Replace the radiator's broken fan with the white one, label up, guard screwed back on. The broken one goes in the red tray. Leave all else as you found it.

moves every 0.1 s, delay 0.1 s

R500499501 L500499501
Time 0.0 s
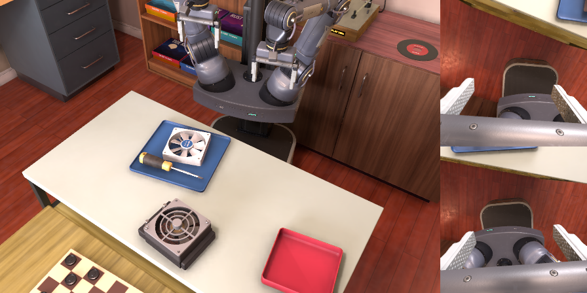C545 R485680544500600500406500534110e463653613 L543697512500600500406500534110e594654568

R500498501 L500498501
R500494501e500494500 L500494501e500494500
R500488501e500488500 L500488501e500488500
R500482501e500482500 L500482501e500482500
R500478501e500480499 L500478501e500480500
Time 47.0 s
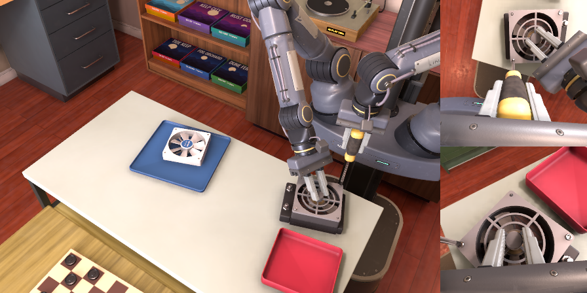C545 R568723419532577444413500451024e533621502 L584687430500600500412500547030e657604446

L502499500500557500500
L502500500500556500500
L502499499501557501500
L501499501500556500500
L500499500500555500500
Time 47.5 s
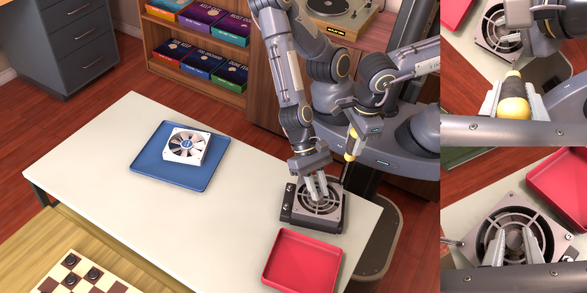C545 R568723419531577444413500451024e533621502 L584687430500600500493500600030e658605440

L500500500500555500500
L502500499501556501500
L502499500500556501500e502503492
L502499500500556501500
L500499501500556500500
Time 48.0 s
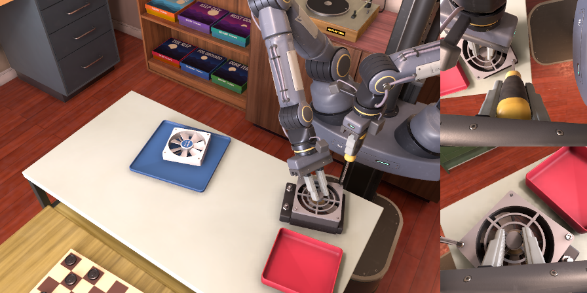C545 R568723419531577444413500451024e533621502 L584687429500600501580500560030e660607435

L500500501500556500500
L500499500500556501500
L501500500500554501500
L501502501500534500500
L501505501500510500500
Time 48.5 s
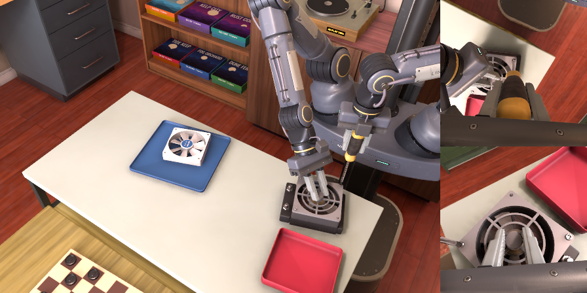C545 R568723419531577444413500451024e533621502 L584687429500600500592500460030e660610429

L501503501500480500500
L500502501500457500500
L501502501500446500500
L501502501500442500500
L502502501500442501500
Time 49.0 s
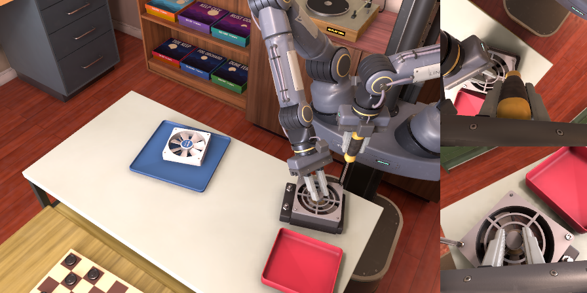C545 R568723419531577444413500451024e533621502 L584688430501600500600499502030e659609431

L500502501500442500500
L500502501500442500500
L500502500500442500500
L501502502499442501500
L501502502499443501500
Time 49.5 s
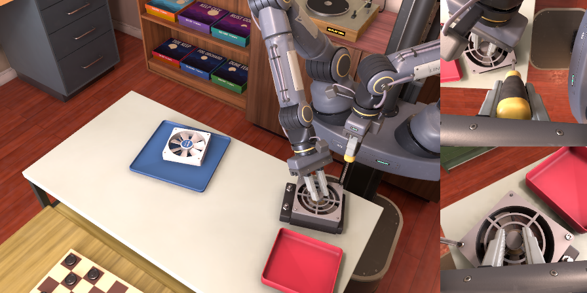C545 R568723419531577444413500451024e533621502 L584688430501600501551499586030e658606437

L500502501499443500500
L500502500500443500500
L500502500500442500500
L501502501499442501500
L500502501499442500500
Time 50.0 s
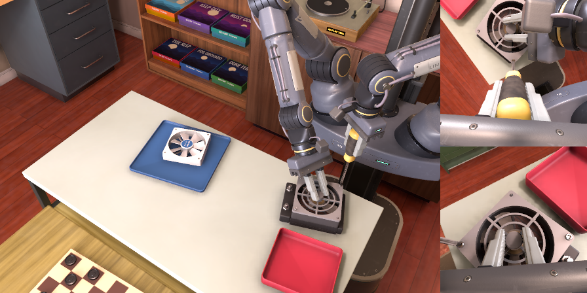C545 R568723419531577444413500451024e533621502 L584688430501600501447500585030e657604443

L500502499500442500500
L500502499500442500500
L500502500499441500500
L501502500499441500500e494497516
L501502500499441500500
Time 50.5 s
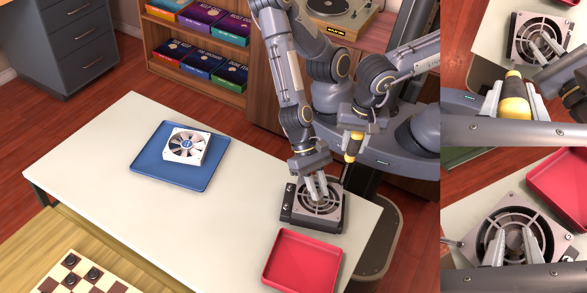C545 R568723419531577444413500451024e533621502 L584688430501600501401501511030e655603448

L501502501499442500500
L501502501499442500500
L501502499500442500500
L501502500500446500500
L501502500500465500500
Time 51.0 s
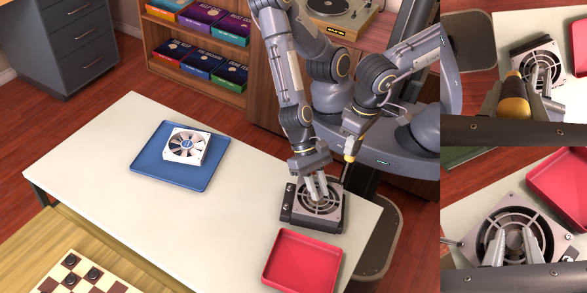C545 R568723419531577444413500451024e533621502 L584688430500600501445501416030e652602456

L501502500500484500500
hold
hold
L501499501
L502496501500503501500
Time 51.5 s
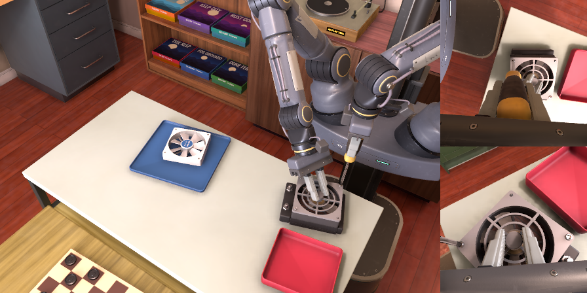C545 R568723419531577444413500451024e533621502 L584688430501600501465501406030e652602457

L502496501500522501500
L501497501500543500500
L501499501500554500500
L502499501500556501500
L502499501500556501500
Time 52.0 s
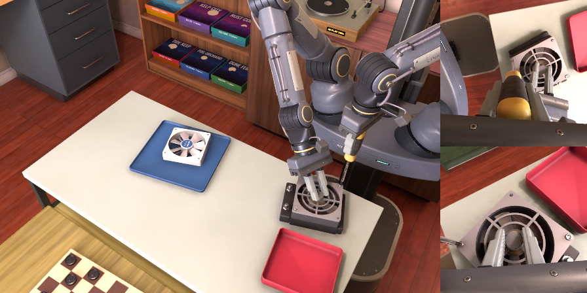C545 R568723419532577444413500451024e533621502 L584687430501600500419501442030e653602454

L500499501500557500500
L500499501500557500500
L501500501500557500500
L502499501500557500500
L502499500501557500500
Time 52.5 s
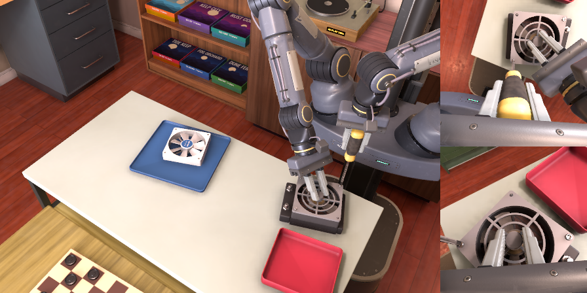C545 R568723419531577444413500451024e533621502 L584687430501600500412500547030e656603446

L501499500501556500500
L502500500500555501500
L502500501500556501500
L502499500500557501500
L501499500500557500500
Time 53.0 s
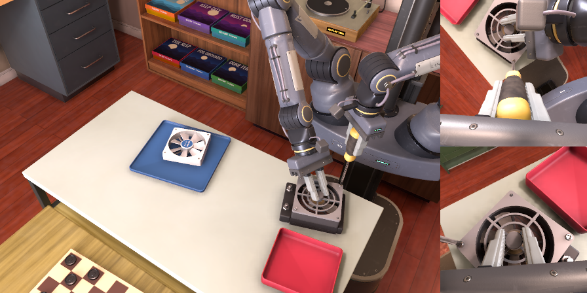C545 R568723419531577444413500451024e533621502 L584687430500600501492499600030e658605440

L500499500500556500500
L500499501500557500500
L502499500500557501500
L502500500500556501500
L500500501500556500500
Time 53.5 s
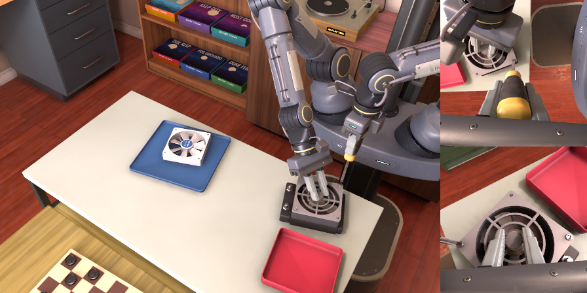C545 R568723419531577444413500451024e533621502 L584687430500600500573500568030e659606436

L500500501500557500500
L500499501500556500500
L502499500500555501500
L501500501500553501500e501504492
L501502501500534500500
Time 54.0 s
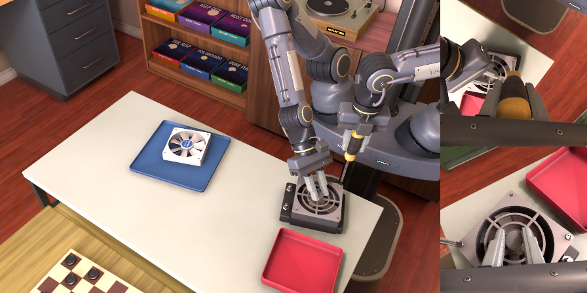C545 R568723419531577444413500451024e533621502 L584687430500600500594500467030e660609430

L501504501500511500500
L500503501500480500500
L500502499501457500500
L500502501500446500500
L502502501500442501500
